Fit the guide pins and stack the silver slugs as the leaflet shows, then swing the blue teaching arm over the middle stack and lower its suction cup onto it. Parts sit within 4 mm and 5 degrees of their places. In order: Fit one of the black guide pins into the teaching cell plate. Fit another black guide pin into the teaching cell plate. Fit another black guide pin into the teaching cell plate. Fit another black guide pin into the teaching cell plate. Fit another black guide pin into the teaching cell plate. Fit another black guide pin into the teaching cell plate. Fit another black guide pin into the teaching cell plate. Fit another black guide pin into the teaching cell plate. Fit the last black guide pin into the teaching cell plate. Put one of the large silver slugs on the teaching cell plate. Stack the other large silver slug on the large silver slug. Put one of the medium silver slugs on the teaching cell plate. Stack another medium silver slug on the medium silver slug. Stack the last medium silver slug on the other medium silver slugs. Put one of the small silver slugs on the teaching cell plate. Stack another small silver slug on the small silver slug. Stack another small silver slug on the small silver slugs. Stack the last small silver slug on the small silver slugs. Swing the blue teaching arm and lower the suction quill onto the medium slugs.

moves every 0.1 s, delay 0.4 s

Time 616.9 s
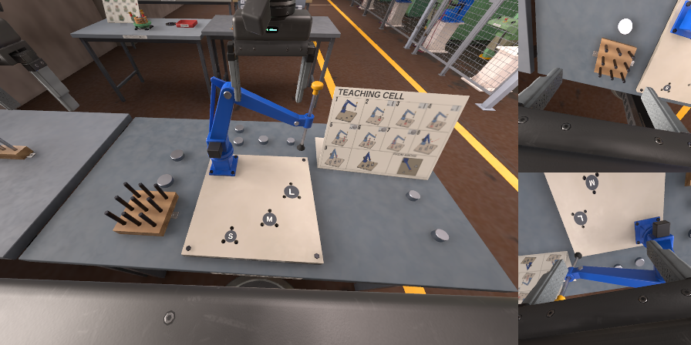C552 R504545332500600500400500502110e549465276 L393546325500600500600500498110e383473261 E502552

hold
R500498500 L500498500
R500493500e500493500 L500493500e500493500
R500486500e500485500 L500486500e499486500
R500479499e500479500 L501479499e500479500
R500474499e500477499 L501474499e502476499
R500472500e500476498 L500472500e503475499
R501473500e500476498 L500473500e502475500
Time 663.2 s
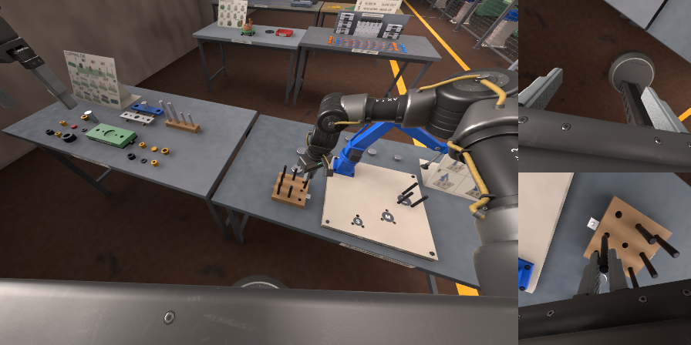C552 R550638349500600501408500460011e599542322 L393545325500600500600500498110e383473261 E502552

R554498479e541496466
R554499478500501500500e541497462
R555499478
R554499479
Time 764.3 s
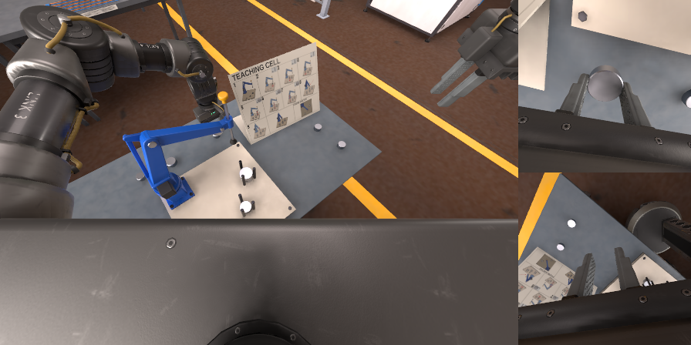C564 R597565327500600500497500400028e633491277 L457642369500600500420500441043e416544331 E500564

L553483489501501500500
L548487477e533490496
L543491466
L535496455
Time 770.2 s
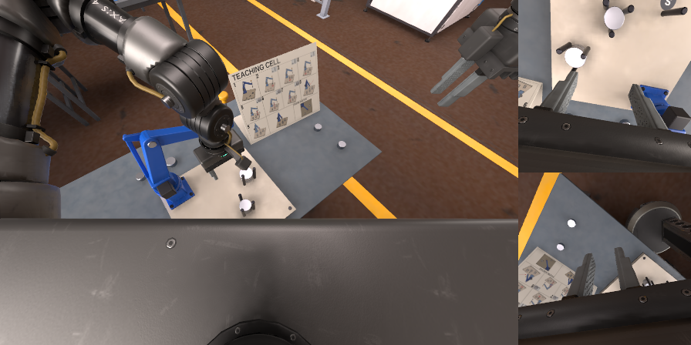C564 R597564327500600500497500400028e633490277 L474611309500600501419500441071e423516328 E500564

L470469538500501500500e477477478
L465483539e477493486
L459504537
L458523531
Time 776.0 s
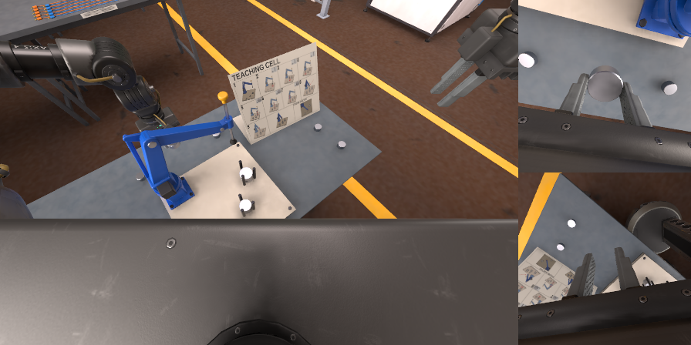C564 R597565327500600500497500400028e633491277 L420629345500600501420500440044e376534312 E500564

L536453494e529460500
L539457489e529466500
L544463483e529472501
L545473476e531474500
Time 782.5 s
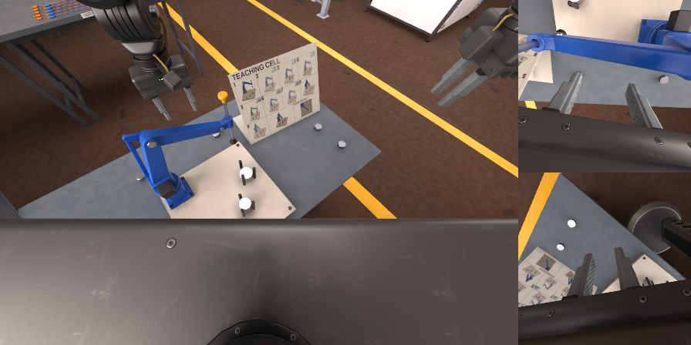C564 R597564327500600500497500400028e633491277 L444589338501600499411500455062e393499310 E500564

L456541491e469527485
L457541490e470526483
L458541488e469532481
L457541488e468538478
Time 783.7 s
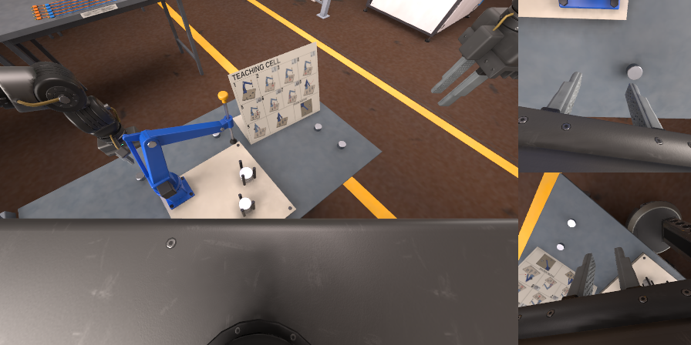C564 R597564327500600500497500400028e633491277 L389638329500600500410500457062e356537290 E500564

L488511497501500501500
hold
hold
L500500500
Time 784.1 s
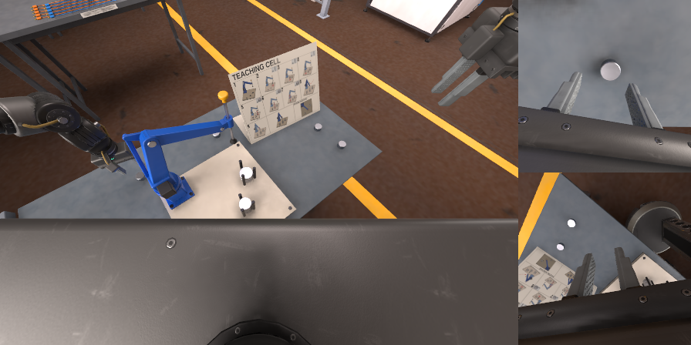C564 R597564327500600500497500400028e633490277 L374652325501600499409500459062e351546282 E500564

hold
L500505500
L501512501
L501520502
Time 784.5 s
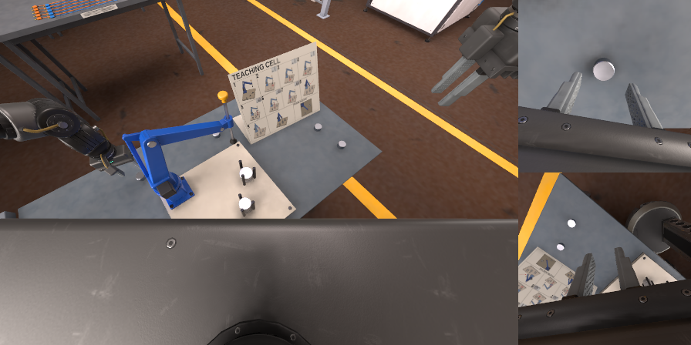C564 R597564327500600500497500400028e633490277 L372653325500600500409500459062e350548281 E500564

L500525502
L500525501
L500520500
L500513500
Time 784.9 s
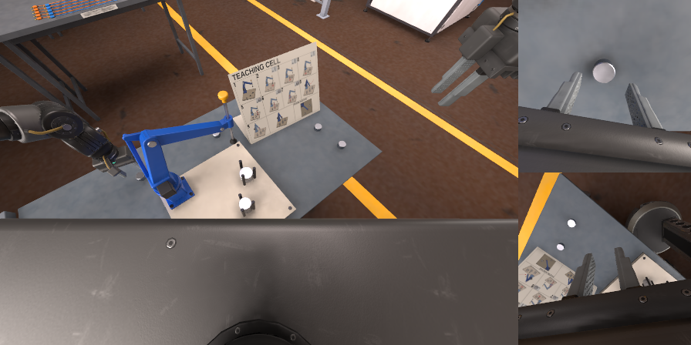C564 R597564327500600500497500400028e633490277 L372657325500600500409500459062e351549282 E500564

hold
hold
hold
L500500500500500500460
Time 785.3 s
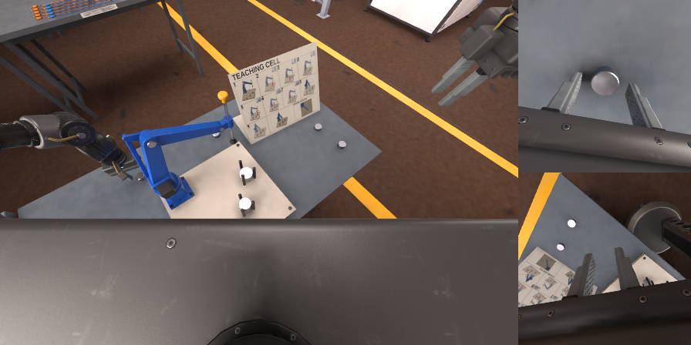C564 R597564327500600500497500400028e633490277 L372666325500600500409500459062e353554285 E500564

L500500500500500500460
L500501500500500500460
L500500500500500500460
L500500500500500500460
L500500500500500500490
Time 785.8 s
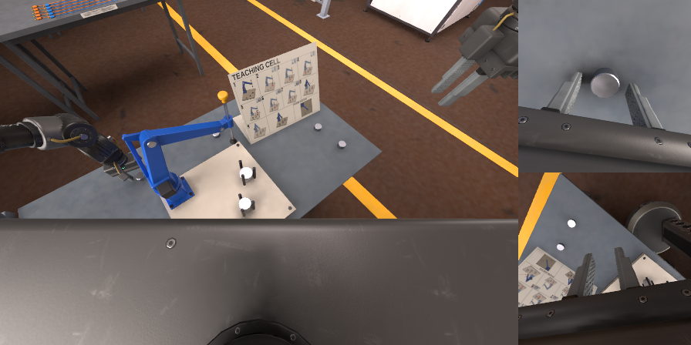C564 R597564327500600500497500400028e633490277 L372667325500600500409500459062e353555285 E500564

L500500500500500500490
L500500500500500500490
hold
hold
hold
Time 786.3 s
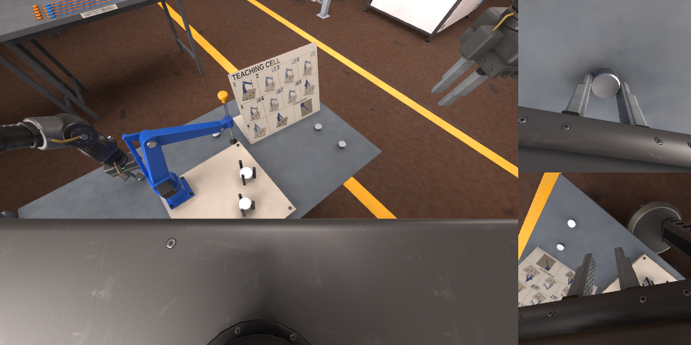C564 R597564327500600500497500400028e633490277 L372667325500600500409500459035e353555285 E500564

hold
L500490499
L501481499
L507479498
L514482497
L526487495500501500500
L534491492
L532494493
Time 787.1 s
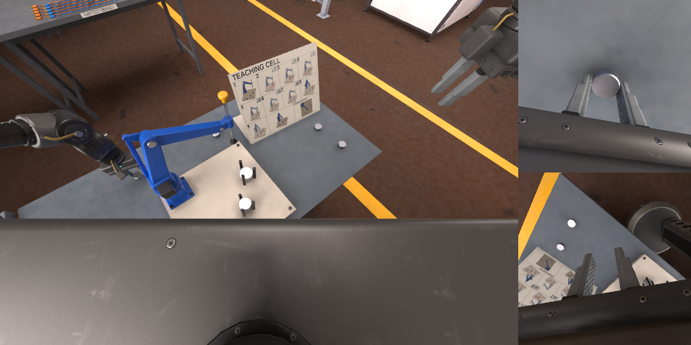C564 R597564327500600500497500400028e633490277 L373662325500600500409500459035e352553284 E500564

L524496494499501500500
L513498497
hold
hold
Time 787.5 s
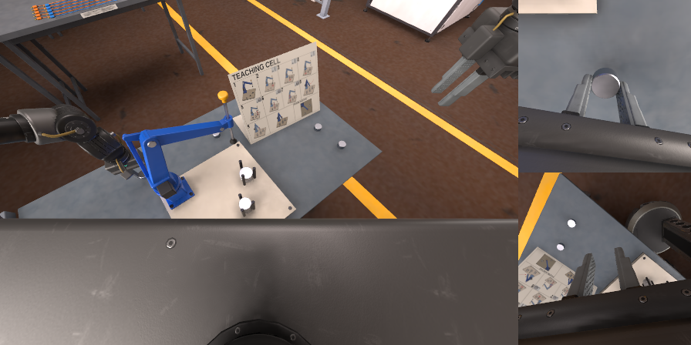C564 R597564327500600500497500400028e633490277 L383657323500600501408500460035e352551284 E500564

hold
hold
B500500501
B498500508
B494500521
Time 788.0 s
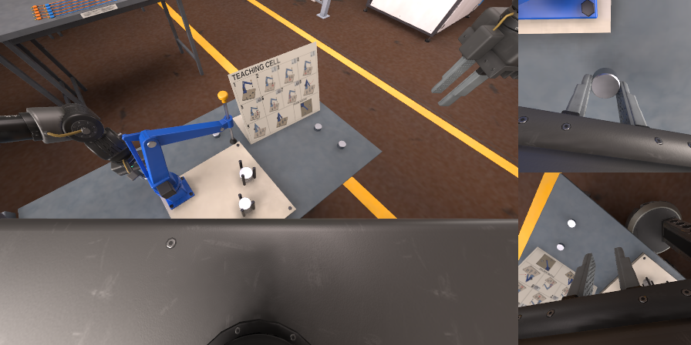C564 R597564327500600500497500400028e633490277 L388657322500600500408500461035e354551287 E500564

B489500537
R497498498 L498499498 B485499550
R497498498 L497499497 B483499560
R498499499 B481499566
B480499569
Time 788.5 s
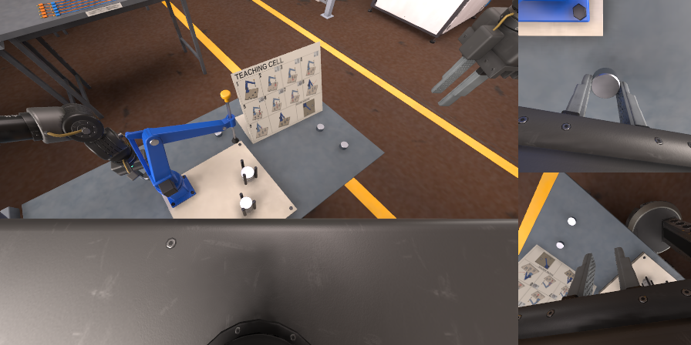C564 R597564327500600500497500400028e632490277 L388657322499600499408499461035e353551286 E500564

B479499570
B481499566
B483499560
B485499551
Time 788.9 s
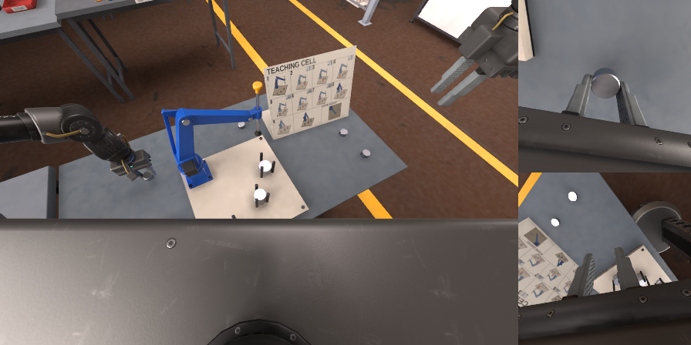C564 R596564327500600500497500400028e633490277 L388657322500600500408500461035e354551286 E500564

L501500501 B489499537
B493500523
R503501501
R503501500 L503500502
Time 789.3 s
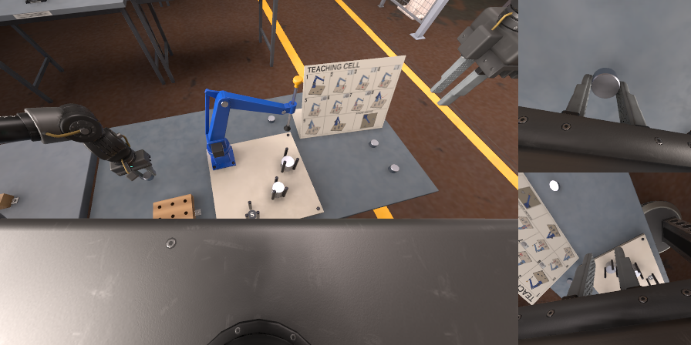C564 R596564327500600500497500400028e633490278 L388657322500600500408500461035e354551287 E500564

hold
hold
hold
L501499499
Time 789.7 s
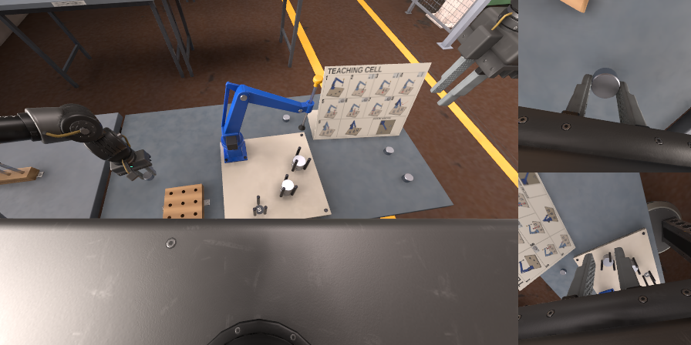C564 R597564327500600500497500400028e633490278 L388657322500600500408500461035e354551287 E500564

L511497496500501500500
L524495493
L539493489500502500500
L550491485500503500500
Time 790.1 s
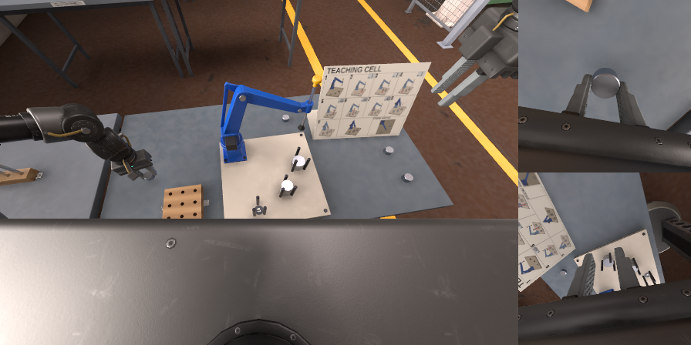C564 R597564327500600500497500400028e633490277 L388657322500600500408499461035e354551287 E500564

L554489483500504500500
L555488483e529498536
L555488483499503500500
L555488484499504500500
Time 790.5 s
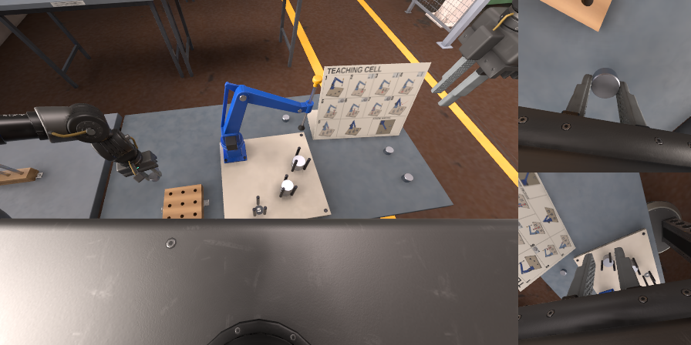C564 R597564327500600500497500400028e633490277 L397655319500600500407500462035e356551290 E500564

L556487484499504500500
L555487483500503500500
L555487483500503499500e562494538
L555486483500504499500e568493534
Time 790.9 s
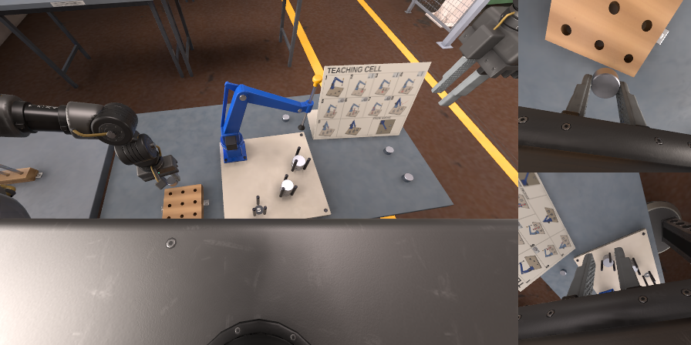C564 R597564327500600500497500400028e633490277 L419650313499600500406499466035e367551304 E500564

L554486484499504500500e572486531
L555485483499504500500e579479526
Re500500501 L554485483500504500500e579479518
L555485483500503500500e575482510
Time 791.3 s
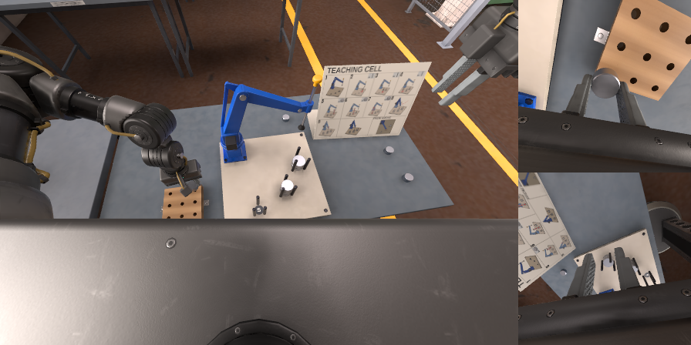C564 R597564327500600500497500400028e633490277 L442645306500600500404500471035e389550321 E500564

L554486484500503500500
L554487484500504500500
L554491484500504499500
L552495485500503499500
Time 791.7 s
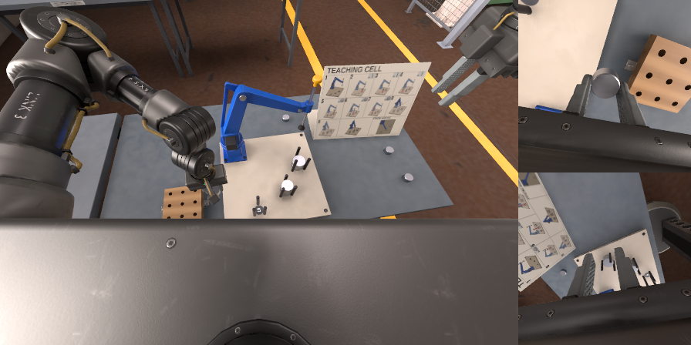C564 R597564327500600500497500400028e633490277 L464639300500600500403500477035e420544332 E500564

L542499487500503499500
L530502491
L516502495
hold
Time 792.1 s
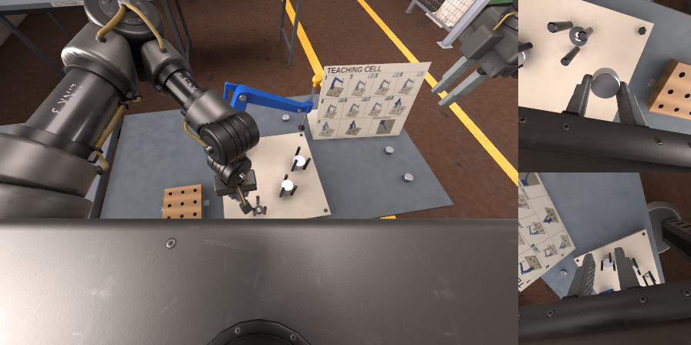C564 R597564327500600500497500400028e633490277 L486635294499600500402499482035e448539332 E500564

hold
hold
hold
L500506501
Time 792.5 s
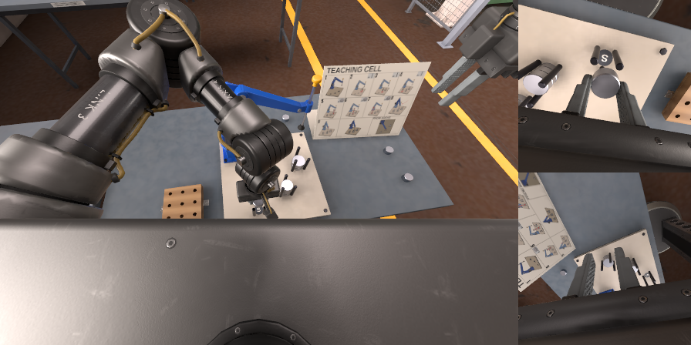C564 R597564327500600500497500400028e633490277 L499635290500600500401500484035e461540329 E500564

L499513501
L499517501
L499519500
L500526500
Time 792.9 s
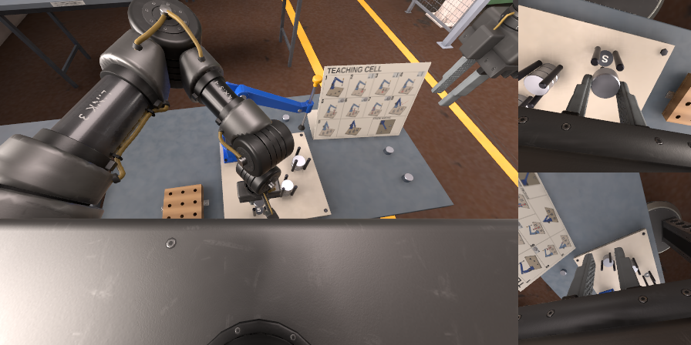C564 R597564327500600500497500400028e633490277 L499635290500600500401500484035e461540329 E500564

L500533500
L500537500e501529497
L500536500
L500529500
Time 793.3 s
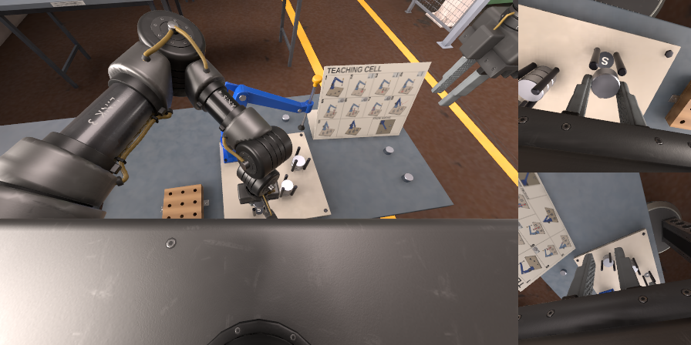C564 R597564327500600500497500400028e633490277 L499641290500600500401500484035e461546329 E500564

L499519499
L499509500
hold
hold
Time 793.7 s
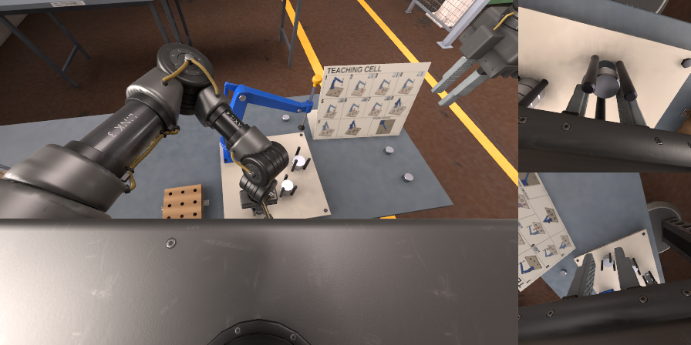C564 R597564327500600500497500400028e633490277 L499655290500600500401500484035e461558328 E500564

hold
L500501500500500500513
L500500500
hold
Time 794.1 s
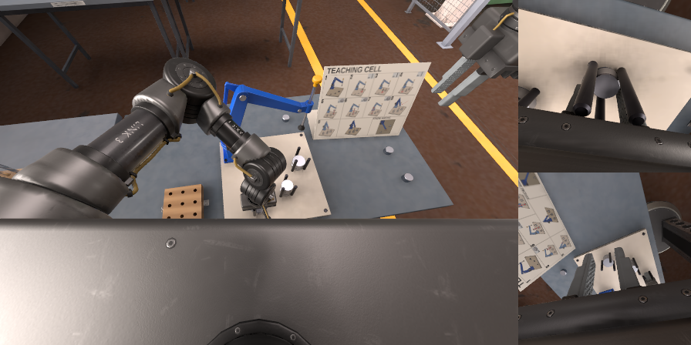C564 R597564327500600500497500400028e633490277 L499660290500600500401500484035e461563328 E500564

hold
hold
hold
R507510500500497500534 L500487500
R514522500500494500500 L500473500
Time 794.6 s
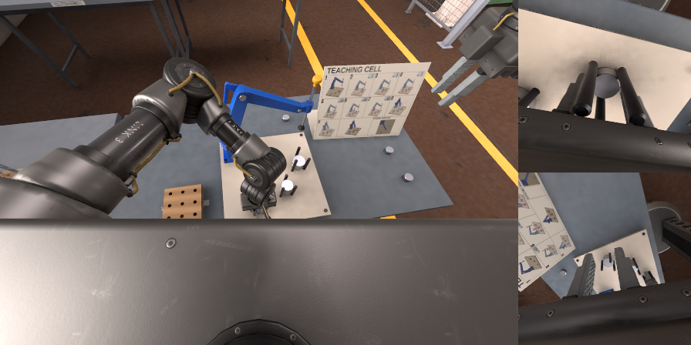C564 R597564327500600500497500400028e633490277 L499660290500600500401500484048e461563328 E500564

R523536499500490500500 L501459500
R530544499500487500500 L500453500
R533549499500486500500e521530495 L497457501
R533549499500486500500 L492465504
R532548499500486500500 L480470510
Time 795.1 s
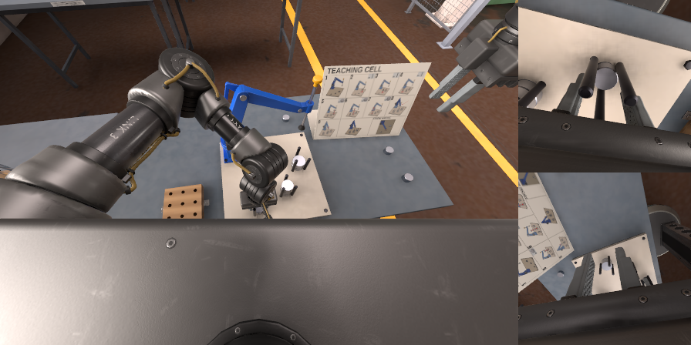C564 R600570327500600500502500400038e635493277 L499653290500600500401500484048e461558328 E500564

R532549500501486499500 L467469517
R532549500501486499500e516537495 L459468521
R533548500501486499500e515539494 L457467522
R534549499501486500500e514539492 L456466522
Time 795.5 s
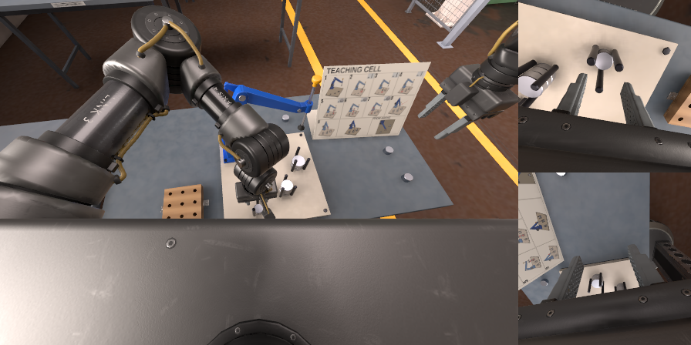C564 R613590327500600500522500402062e643506276 L497637291500600500401500484048e459544330 E500564

R534549499501485500500e511538493 L456465522e436463491
R534549499500485500500e509539495 L457465522
R534548499501486499500e506535496 L458465521
R534549499501486499500e505531496 L456464520
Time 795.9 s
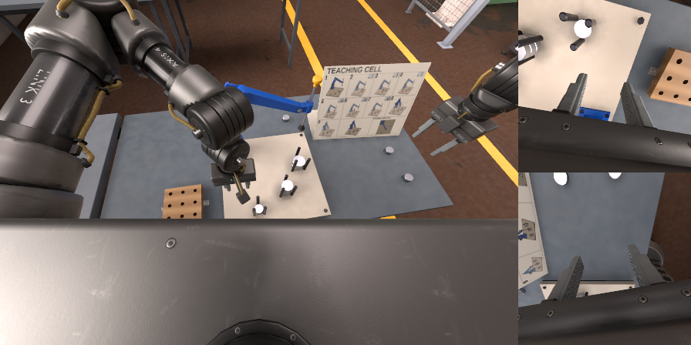C564 R627609327500600500541500409062e650520274 L481624299500600500401500484048e440531332 E500564

R534548500501486500500e503528499 L455464519
R533548499501486500500e500525504 L455465517e446467463
R531545500501487500500e498522507 L455465516e450469459
R526537500501489499500e497519507 L454465515e452474457
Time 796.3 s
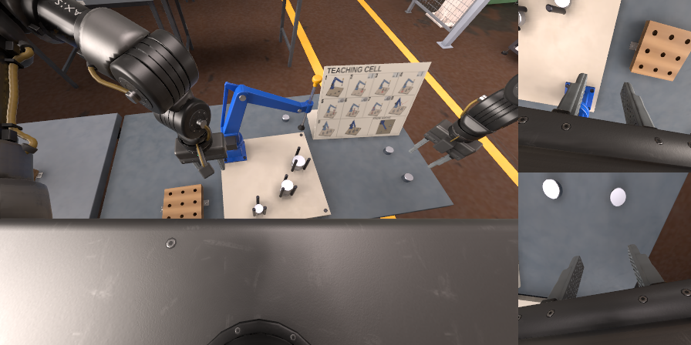C564 R640629326500600500558500419062e653535273 L463609308500600500401500484048e413517326 E500564

R518526501501492499500 L453466514e458479456
R509513501 L451467513e463482456
R502504501501498500500 L452467512e469483457
L452467512e475485459
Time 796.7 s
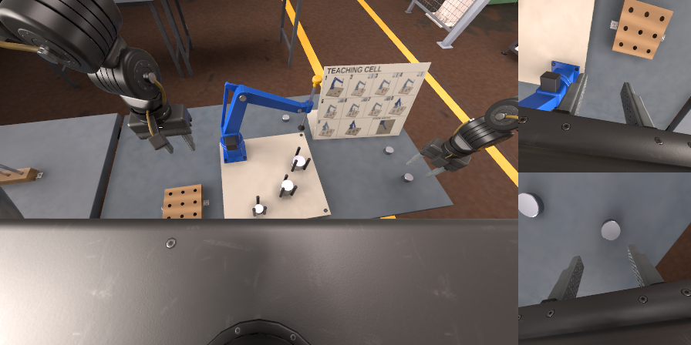C564 R654649326500600499573500431062e653545274 L445595315500600500401500484048e390505312 E500564

L452466512e482484460
L453466512e487484464
L456467512e491488472
L464474510e495492482
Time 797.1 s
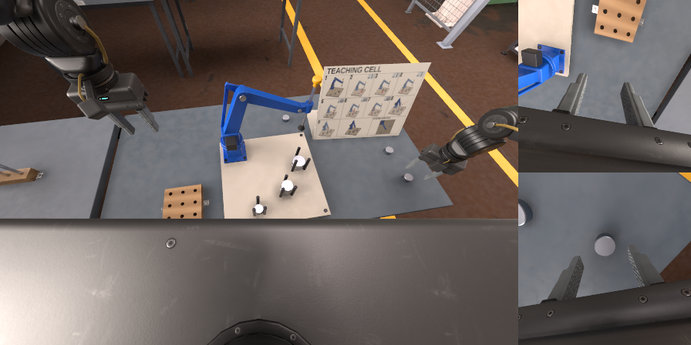C564 R657654326500600500577500436062e653549276 L426581320501600500401501484048e374498293 E500564

L474482507e500492488
L486491504e502493494
hold
hold
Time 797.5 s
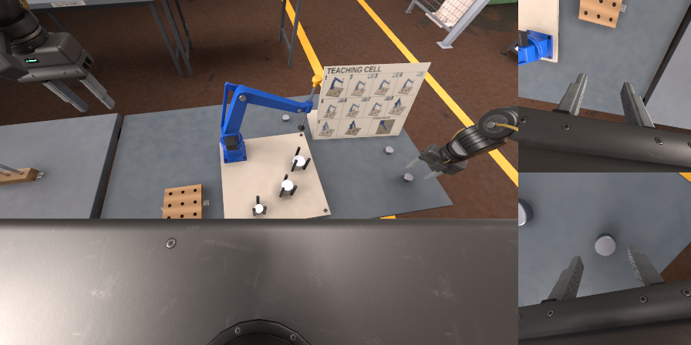C564 R657654326500600500577500436062e652549276 L407568324501600500401501484048e367492278 E500564

L500500500
hold
R500504500
R501512501
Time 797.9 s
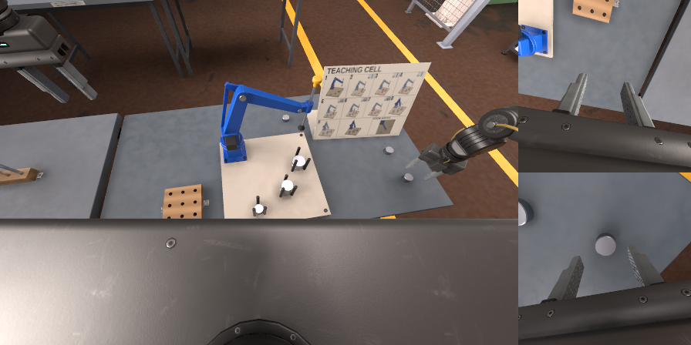C564 R657654326500600500577500436062e653549276 L402564325501600500401500484048e366490275 E500564

R501520501
R501526500
R500525500
R500519500
